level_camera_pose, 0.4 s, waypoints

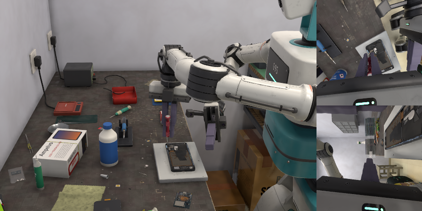R 162 560 969, -19 6 -98, 16 99 3, 0. L 40 571 1067, -2 100 -8, 97 0 -25, 11. Base. Camera 646, 0 41 91, 100 -1 0
R541640492481506402516599503000 L510643517498600492597500475011 B500500500

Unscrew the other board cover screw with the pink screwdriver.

L511642516493600497539500408000
